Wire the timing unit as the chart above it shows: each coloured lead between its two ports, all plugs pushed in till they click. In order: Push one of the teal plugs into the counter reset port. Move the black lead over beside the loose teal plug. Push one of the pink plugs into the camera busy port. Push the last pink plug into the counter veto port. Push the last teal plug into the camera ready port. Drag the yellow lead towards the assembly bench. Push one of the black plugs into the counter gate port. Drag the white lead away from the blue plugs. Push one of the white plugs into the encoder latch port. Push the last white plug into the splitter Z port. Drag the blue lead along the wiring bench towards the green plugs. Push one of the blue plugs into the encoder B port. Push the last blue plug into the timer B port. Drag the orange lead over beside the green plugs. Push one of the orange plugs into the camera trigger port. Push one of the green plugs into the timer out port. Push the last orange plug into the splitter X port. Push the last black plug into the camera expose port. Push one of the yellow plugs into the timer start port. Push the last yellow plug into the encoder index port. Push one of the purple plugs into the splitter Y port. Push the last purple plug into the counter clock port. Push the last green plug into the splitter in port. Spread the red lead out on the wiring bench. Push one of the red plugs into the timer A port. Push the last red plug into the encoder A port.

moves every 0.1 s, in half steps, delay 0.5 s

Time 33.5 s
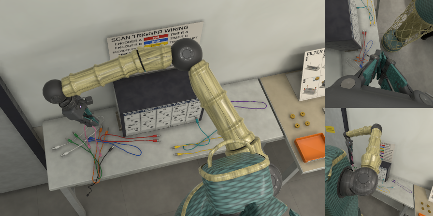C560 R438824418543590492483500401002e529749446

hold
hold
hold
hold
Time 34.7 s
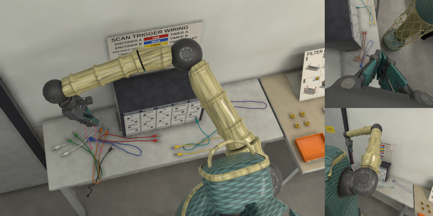C560 R438824418543590492483500401002e529749446

hold
hold
hold
hold
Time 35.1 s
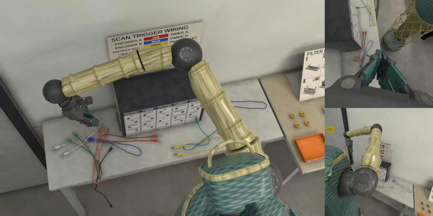C560 R438824418543590492483500401002e529749446

hold
hold
hold
hold
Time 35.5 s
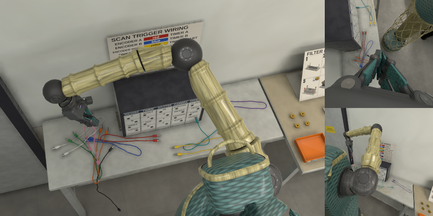C560 R438824418543590492483500401002e529749446

hold
hold
hold
hold
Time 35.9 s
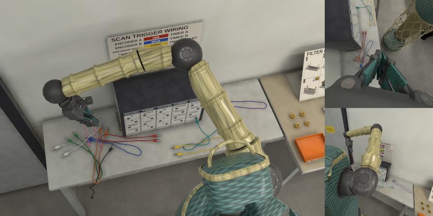C560 R438824418543590492483500401002e529749446

hold
hold
hold
hold
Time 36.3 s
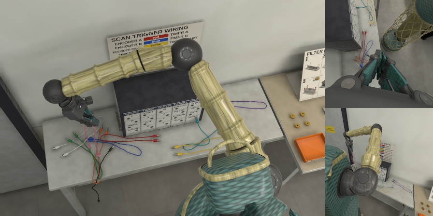C560 R438824418543590492483500401002e529749446

hold
hold
hold
hold
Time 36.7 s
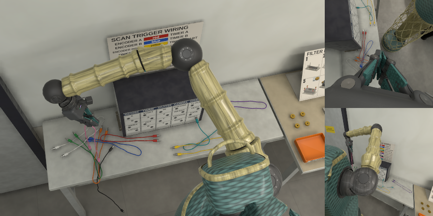C560 R438824418543590492483500401002e529749446

hold
hold
hold
hold
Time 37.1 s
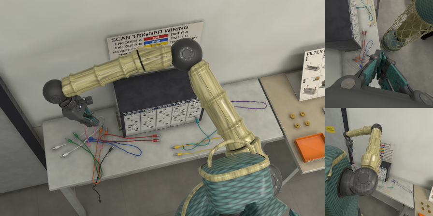C560 R438824418543590492483500401002e529749446

hold
hold
hold
hold
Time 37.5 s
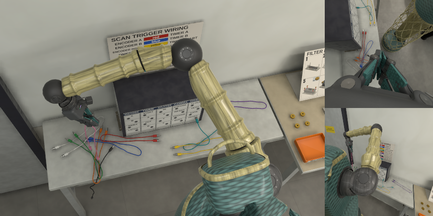C560 R438824418543590492483500401002e529749446

hold
hold
hold
hold
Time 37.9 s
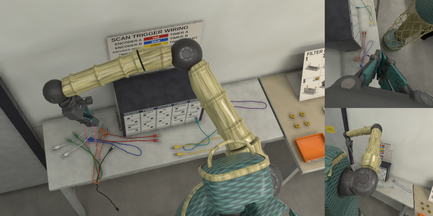C560 R438824418543590492483500401002e529749446

hold
hold
hold
hold
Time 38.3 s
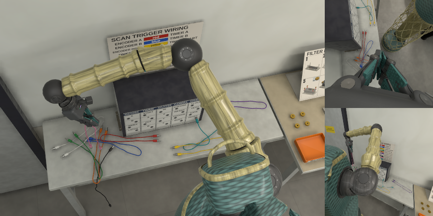C560 R438824418543590492483500401002e529749446

hold
hold
hold
hold
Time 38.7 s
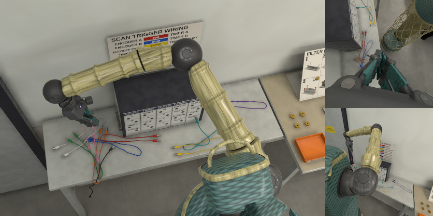C560 R438824418543590492483500401002e529749446

hold
hold
hold
hold
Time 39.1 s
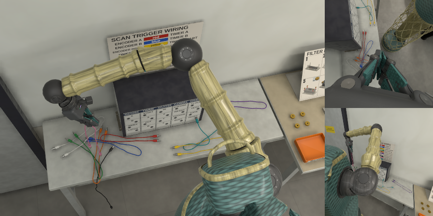C560 R438824418543590492483500401002e529749446

hold
hold
hold
hold
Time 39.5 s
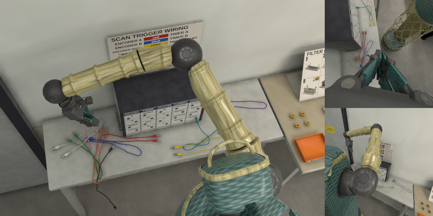C560 R438824418543590492483500401002e529749446

hold
hold
hold
hold
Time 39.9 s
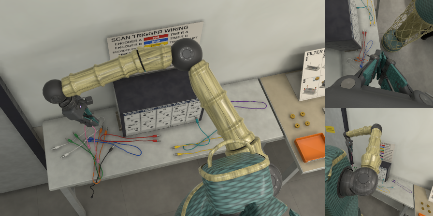C560 R438824418543590492483500401002e529749446

hold
hold
hold
hold
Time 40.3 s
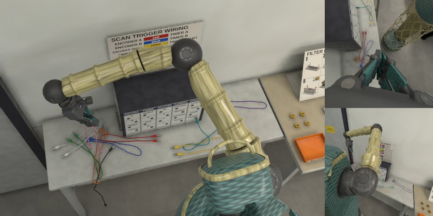C560 R438824418543590492483500401002e529749446

hold
hold
hold
hold
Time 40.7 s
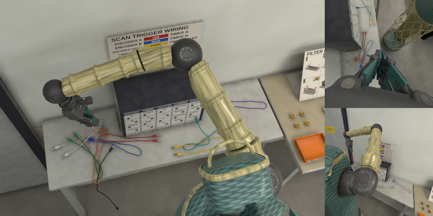C560 R438824418543590492483500401002e529749446

hold
hold
hold
hold
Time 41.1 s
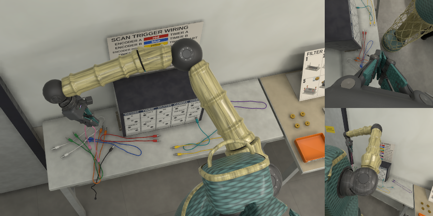C560 R438824418543590492483500401002e529749446

hold
hold
hold
hold
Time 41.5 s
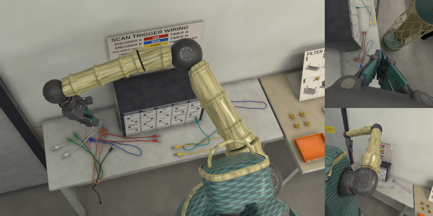C560 R438824418543590492483500401002e529749446

hold
hold
hold
hold
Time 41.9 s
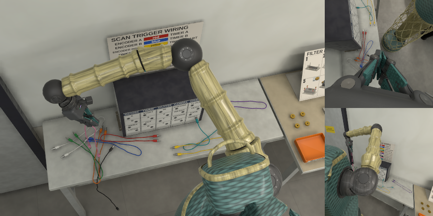C560 R438824418543590492483500401002e529749446

hold
hold
hold
hold
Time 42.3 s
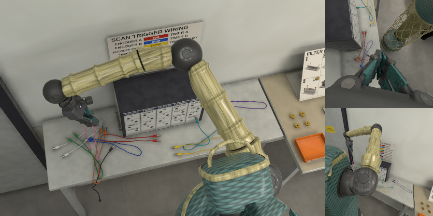C560 R438824418543590492483500401002e529749446

hold
hold
hold
hold
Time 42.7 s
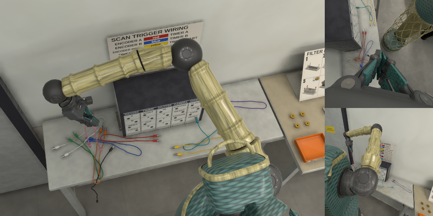C560 R438824418543590492483500401002e529749446

hold
hold
hold
hold
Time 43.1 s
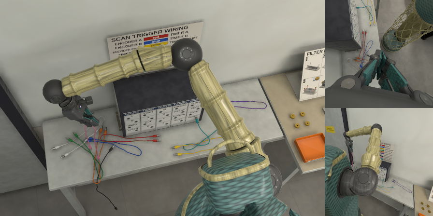C560 R438824418543590492483500401002e529749446

hold
hold
hold
hold
